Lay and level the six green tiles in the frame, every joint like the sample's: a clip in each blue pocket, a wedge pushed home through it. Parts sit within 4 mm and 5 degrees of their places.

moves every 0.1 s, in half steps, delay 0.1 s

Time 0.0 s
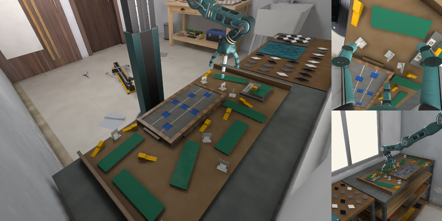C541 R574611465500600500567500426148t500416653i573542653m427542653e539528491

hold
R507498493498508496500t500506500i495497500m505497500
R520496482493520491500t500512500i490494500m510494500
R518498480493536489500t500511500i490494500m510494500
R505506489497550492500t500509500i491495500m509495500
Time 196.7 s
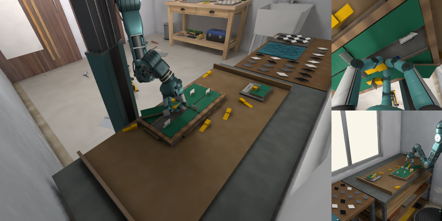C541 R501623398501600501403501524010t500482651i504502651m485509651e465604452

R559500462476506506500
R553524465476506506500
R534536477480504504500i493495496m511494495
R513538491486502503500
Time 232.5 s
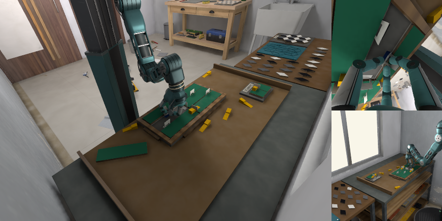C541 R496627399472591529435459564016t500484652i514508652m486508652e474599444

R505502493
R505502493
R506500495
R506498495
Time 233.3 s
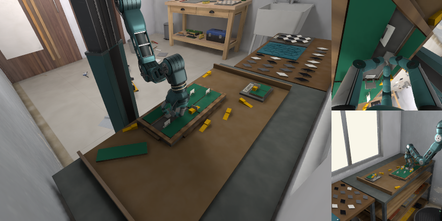C541 R499626396471591529435459564016t500484652i514508652m486508652e476598442

R502490498
R502488498
R502488500
R502488500
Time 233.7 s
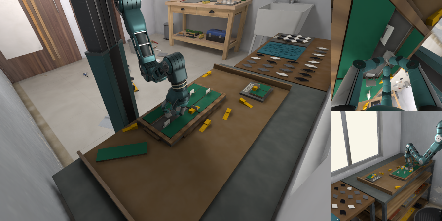C541 R499625396471591529435459564016t500484652i514508652m486508652e476597441

R500490500
R500494500
hold
hold
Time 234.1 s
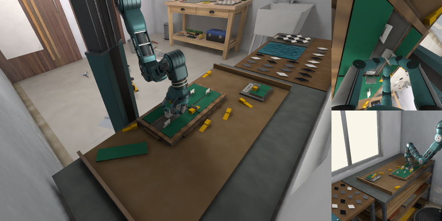C541 R499623396472591529435460564016t500484652i514508652m486508652e477596440

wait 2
R496496502498500498500t500494500i506503500m495503500
R493492507496500496500t500488500i511506500m490506500
R491490509493500495500t500484500i514508500m486508500
R491492507493500493500t500482500i516509500m484509500
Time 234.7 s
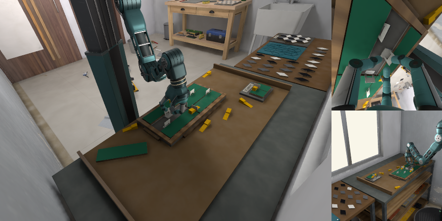C541 R498622397473592527434462565031t500475652i520512652m480512652e476597441

R489496507493498493500t500488500
R487500509491498493500
R487500509491500493500
R487502509491500493500
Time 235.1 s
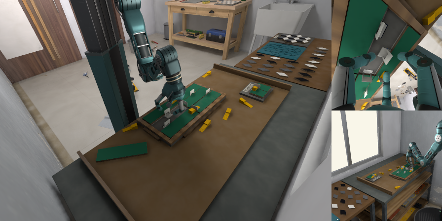C541 R496621398477595522432468566060t500461652i533519652m467519652e473599444

R491506507493500495500
R493510507
R494512505
R496514502
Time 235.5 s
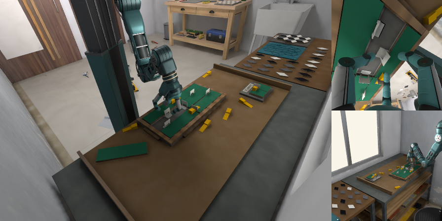C541 R494622400481597518431474568062t500461652i534520652m466520652e471602448

R498514502
R498514502
R498516502
R498516502
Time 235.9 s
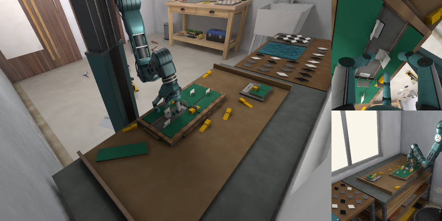C541 R494625400481597518431474568062t500461652i534520652m466520652e470603450

R498514500
R498512500
R498508502
hold
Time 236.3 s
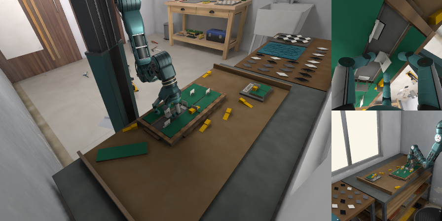C541 R493628400481596518431474568062t500461652i534520652m466520652e469603452

hold
R500500500
hold
R498500502
R496502504
R494502505
R494500505
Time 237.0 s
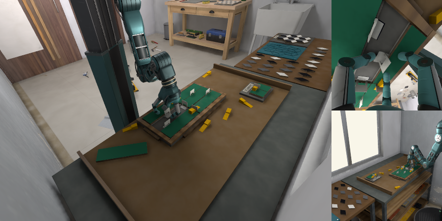C541 R493628401481597518431474568062t500461652i534520652m466520652e468604453

R495500507
R495500507
R494500505
R494500505
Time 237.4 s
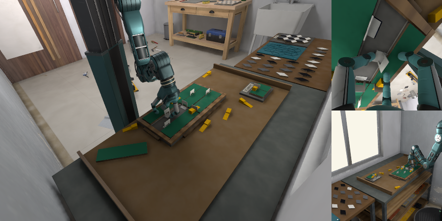C541 R492628402481597518431474568062t500461652i534520652m466520652e467604454

R495502507
R495502507
R495500507
R495500507
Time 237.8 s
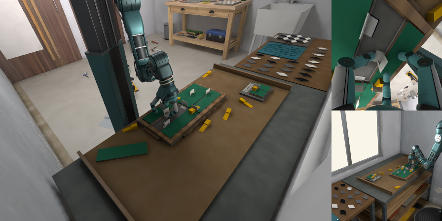C541 R491628403481597518431474568062t500461652i534520652m466520652e467605455

hold
hold
Rt500500501
hold
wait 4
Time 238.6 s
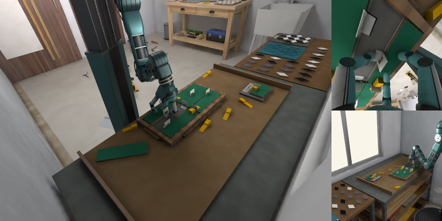C541 R490628403481597518431474568062t500461653i534520652m466520652e466605455

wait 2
R498502500
R498502502t500499499
R496502502
R496502502
R496502502
hold
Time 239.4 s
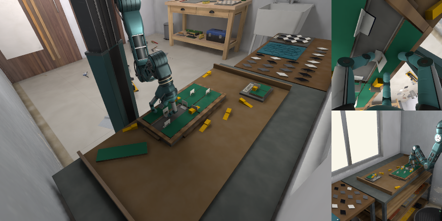C541 R490628404481597518431474568063t500460652i534520652m466520652e466605455

Rt500501500
Rt500501501
hold
Rt500501501
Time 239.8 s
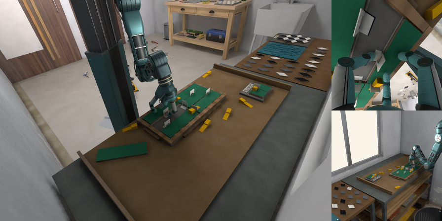C541 R489628404481597518431474568062t500460652i534520652m466520652e466605456

hold
R498502502t500501500
R496502504
hold
hold
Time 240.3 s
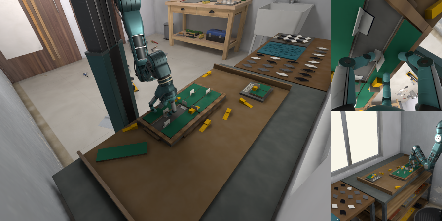C541 R489628404481597518431474568062t500461653i534520652m466520652e466605456

hold
R500498500t500496500i503502500m497502500
R500496500t500489500i508505500m492505500
R500488500t500483499i512507500m489507500
R500482500
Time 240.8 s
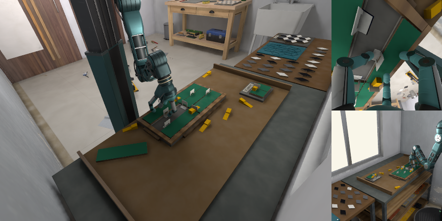C541 R489628404481597518431474568069t500457653i537521652m463521652e466605456

R502476500t500494500
R502470498498500498500t500501500i502501500
R498466498491504495500
R491466493483510492500t500502500
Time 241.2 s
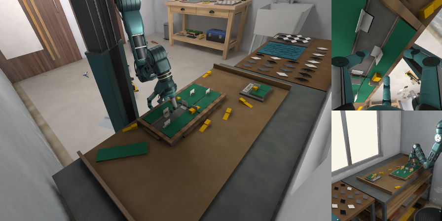C541 R489623404481597517431475568090t500445652i546527652m455526652e467604453

R476470476475520488500
R462478457468530483500
R455488446466534479500
R455496446470532481500
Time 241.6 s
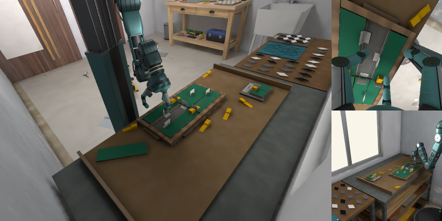C541 R484617398493600500442496581089t500447652i546527652m454526652e464605455

R464506455480526484500
R475514470491518489500
R489512485496510496500
R497506494498504500500
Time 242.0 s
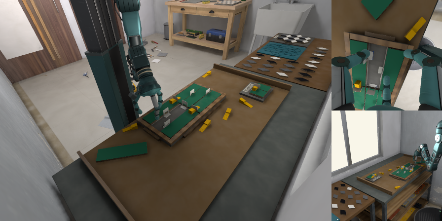C541 R478618390503599489456511589089t500447652i546527652m454526652e459607460

hold
hold
hold
R500494502e500494500
R500482502e500482500
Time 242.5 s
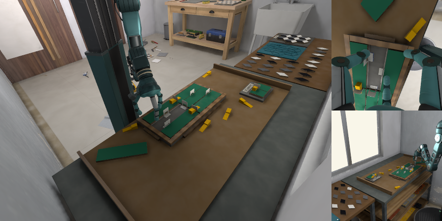C541 R478619389502599488457512590089t500447652i546527652m454526652e459607460

R500466500e500466500
R500454500e500456496
R500446500e501452492
R500446500e501454492
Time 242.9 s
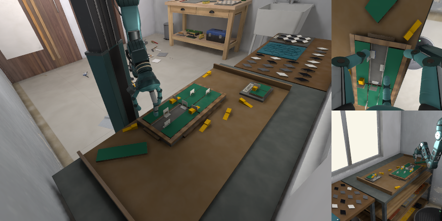C541 R478611389502599488457512590089t500447652i546527652m454526652e459601460

R500452500e500456496
R500460500e500458500
R500460500e500458500
R500458500e500458500
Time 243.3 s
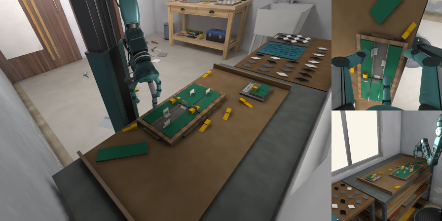C541 R478601389502599488457512590089t500447652i546527652m454526652e459592459

R500456500e500456500
R500458500e500456502
R500458500e500456500
R500460500e500458502
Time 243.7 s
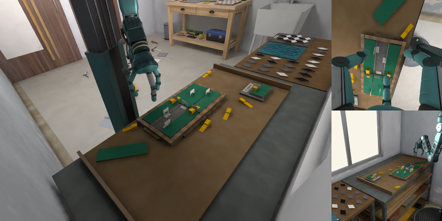C541 R478593389502599488457512590089t500447652i546527652m454526652e459583459

R500460500e500458500
R500460500e500458500
R500462500e498458502
R500470500e499460508
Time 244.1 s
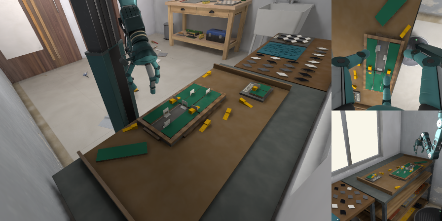C541 R478584389502599488457512590089t500447652i546527652m454526652e459575459

Re499476508
R500496502
hold
hold
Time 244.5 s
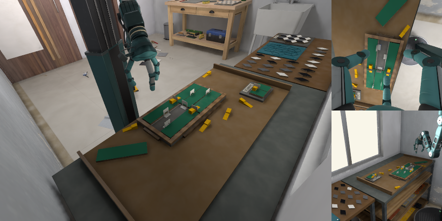C541 R478582389502599488457512590089t500447652i546527652m454526652e459570461

hold
R487514485502504500500
R473532468504508500500
R457550452506512499500
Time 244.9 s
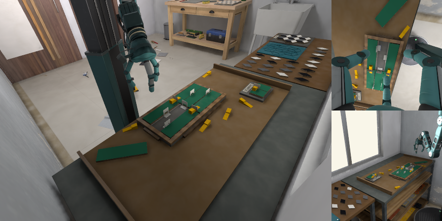C541 R476583387502599489459511590089t500447652i546527652m454526652e459570460

R446562441506514499500
R439572431506516499500
R435578426506518501500
R433580424506518501500
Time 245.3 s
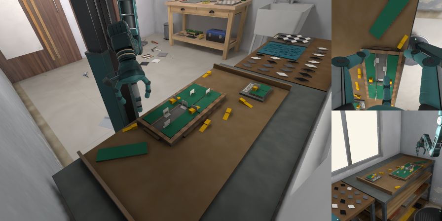C541 R465597375502600494468506595089t500447652i546527652m454526652e456568456

R433580424506518501500
R439574429504518502500
R446566439504516502500
R460556456502512502500
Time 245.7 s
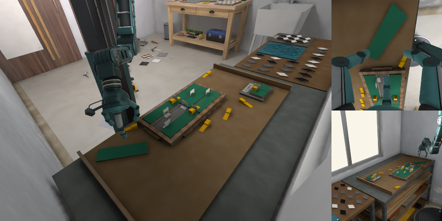C541 R452613360501600499480501598089t500447652i546527652m454526652e453564445

R475544470500508502500
R489524487
hold
R500500500
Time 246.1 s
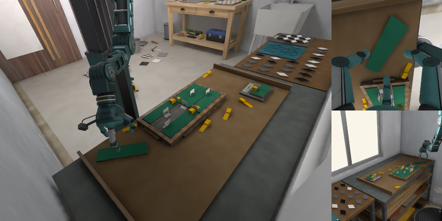C541 R447620355500600500485500599089t500447652i546527652m454526652e451560438

hold
hold
hold
hold
R500516500
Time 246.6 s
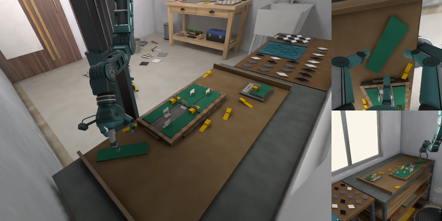C541 R447620355500600500485500599089t500447652i546527652m454526652e451561438

R500536498500502500500
R500554498
R500558498
R500554500
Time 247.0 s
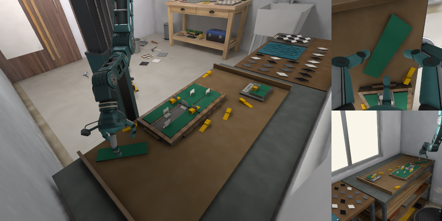C541 R447628354500600500486500599089t500447652i546527652m454526652e451560437

R500542500
R500522502
hold
hold
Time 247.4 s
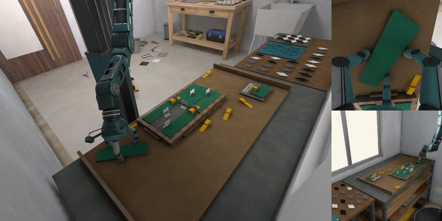C541 R447635354500600500486500599089t500447652i546527652m454526652e451559435

R500500500
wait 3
R500502500
hold
hold
Rt500503500i497498500m503498500
R500500500t500509500i492496500m508496500
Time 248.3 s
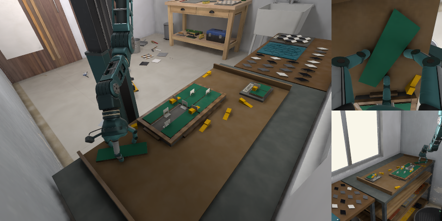C541 R447636355500600500486500599089t500447652i546527652m454526652e451559435

Rt500512500i489494500m511494500
Rt500504500i489494500m510494500
Rt500501500i498499500m502499500
Rt500506499i494496499m506496499
Rt500511499i489494498m511494498
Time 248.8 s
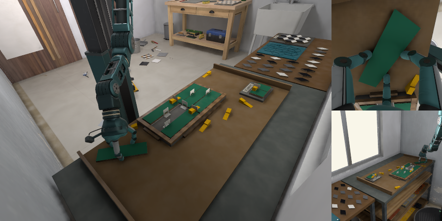C541 R447635354500600500486500599077t500452653i539523653m460523652e451559435

R500498500t500513498i487493497m513493497
R500494500t500514498i487492497m513492497
R500492500
R500488498
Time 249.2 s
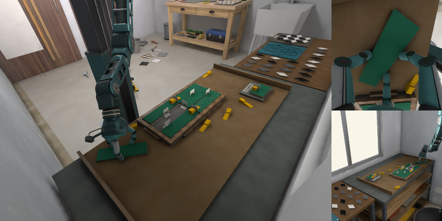C541 R447635355500600500486500599069t500452653i535520652m465520651e451559435

R500488500
R500482498
R500466500500496500500
R504444504500490500500
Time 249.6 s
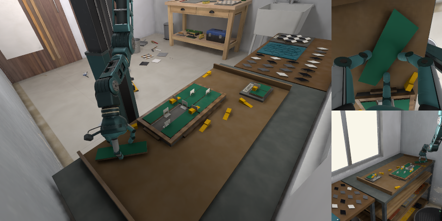C541 R447632355500600500486500599067t500452653i533519651m467519651e451559436

R522428520498484500500
R544428540498480498500
R570452564500476498500
R588480578500472500500
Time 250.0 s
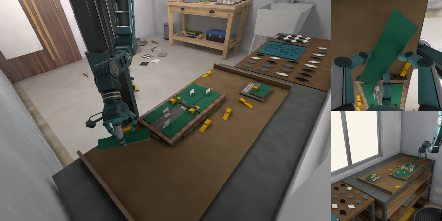C541 R451620358500600499476501597067t500452653i533519651m467519651e452563442

R598500587500472500500
R598502587500472498500
R596502587500474498500
R594500586500474498500
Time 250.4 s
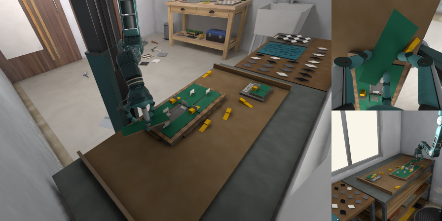C541 R473618377501600499456501590067t500452653i533519651m467519651e457569457

R590500580500474498500
R581500571500476498500
R563502556500482500500
R546500542500488498500
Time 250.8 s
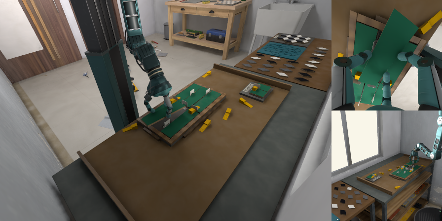C541 R490618393501600498441502580067t500452653i533519651m467519651e458571469

R524500522500494498500
R509498507
hold
hold
hold
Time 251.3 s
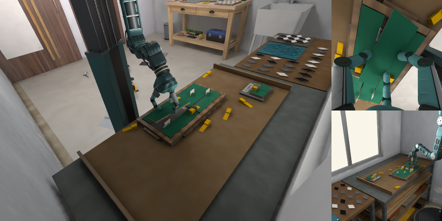C541 R495618397501600498438503578067t500452653i533519651m467519651e458572473

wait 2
R500506500
R500514500498498498500
R500520500
R500520502498496500500
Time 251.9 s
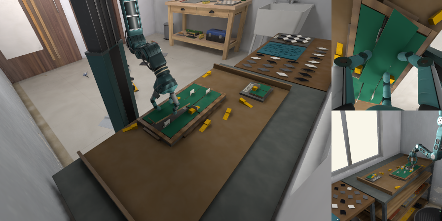C541 R495619397502600498438503578067t500452653i533519651m467519651e458572473

R500516502498494500500
R500514504498492500500
R500512504500490500500
R501512506500490500500
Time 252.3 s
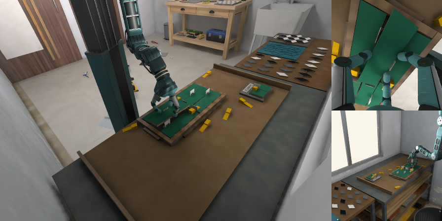C541 R495624397502600496434504575067t500452653i533519651m467519651e458572474

R500512504500490498500
R500514504500490498500
R500514502
R500516502
